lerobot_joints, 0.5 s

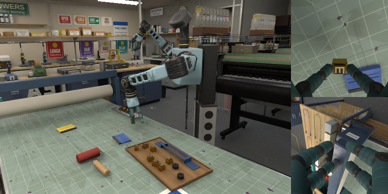R joints 148 80 -102 115 88 -108 -113, 420 -401 455, 52 -24 -82, -63 54 -56, 18, tips 19 -17 131, 19 17 131, -19 17 131, -19 -17 131. L joints 100 74 -117 115 91 -78 -34, 380 314 84, -13 -3 -99, -27 96 1, 112, tips 19 92 115, 19 -92 115, -19 -18 132, -19 19 132. Torso joints 720. Base. Camera 318 1440 514, 0 -97 -26, -100 1 -3
{"right_j1.pos": 148.0, "right_j2.pos": 79.8, "right_j3.pos": -102.1, "right_j4.pos": 115.3, "right_j5.pos": 87.7, "right_j6.pos": -107.7, "right_j7.pos": -113.2, "right_grip.pos": 16, "right_thumb_x.pos": 18.6, "right_thumb_y.pos": -17.2, "right_thumb_z.pos": 131.3, "right_index_x.pos": 18.6, "right_index_y.pos": 17.2, "right_index_z.pos": 131.1, "right_middle_x.pos": -18.6, "right_middle_y.pos": 17.2, "right_middle_z.pos": 131.1, "right_ring_x.pos": -18.6, "right_ring_y.pos": -16.5, "right_ring_z.pos": 130.8, "left_j1.pos": 99.8, "left_j2.pos": 73.8, "left_j3.pos": -116.7, "left_j4.pos": 115.4, "left_j5.pos": 91.3, "left_j6.pos": -77.9, "left_j7.pos": -34.4, "left_grip.pos": 100, "left_thumb_x.pos": 18.6, "left_thumb_y.pos": 92.1, "left_thumb_z.pos": 115.2, "left_index_x.pos": 18.6, "left_index_y.pos": -92.1, "left_index_z.pos": 115.3, "left_middle_x.pos": -18.6, "left_middle_y.pos": -17.9, "left_middle_z.pos": 131.7, "left_ring_x.pos": -18.6, "left_ring_y.pos": 19.0, "left_ring_z.pos": 131.6, "t1.pos": 719.6, "forward.pos": 0.0, "left.pos": 0.0, "turn_left.pos": 0.0}

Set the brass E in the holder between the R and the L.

{"right_j1.pos": 147.8, "right_j2.pos": 80.4, "right_j3.pos": -102.2, "right_j4.pos": 116.0, "right_j5.pos": 87.6, "right_j6.pos": -107.5, "right_j7.pos": -113.1, "right_grip.pos": 16, "right_thumb_x.pos": 18.6, "right_thumb_y.pos": -17.4, "right_thumb_z.pos": 130.6, "right_index_x.pos": 18.6, "right_index_y.pos": 17.1, "right_index_z.pos": 131.8, "right_middle_x.pos": -18.6, "right_middle_y.pos": 17.1, "right_middle_z.pos": 131.8, "right_ring_x.pos": -18.6, "right_ring_y.pos": -15.7, "right_ring_z.pos": 130.2, "left_j1.pos": 95.4, "left_j2.pos": 45.2, "left_j3.pos": -112.2, "left_j4.pos": 108.6, "left_j5.pos": 93.9, "left_j6.pos": -76.8, "left_j7.pos": -42.7, "left_grip.pos": 100, "left_thumb_x.pos": 18.6, "left_thumb_y.pos": 92.5, "left_thumb_z.pos": 115.5, "left_index_x.pos": 18.6, "left_index_y.pos": -92.1, "left_index_z.pos": 114.6, "left_middle_x.pos": -18.6, "left_middle_y.pos": -7.6, "left_middle_z.pos": 128.5, "left_ring_x.pos": -18.6, "left_ring_y.pos": 8.0, "left_ring_z.pos": 127.9, "t1.pos": 723.0, "forward.pos": 0.1, "left.pos": -0.1, "turn_left.pos": 0.0}
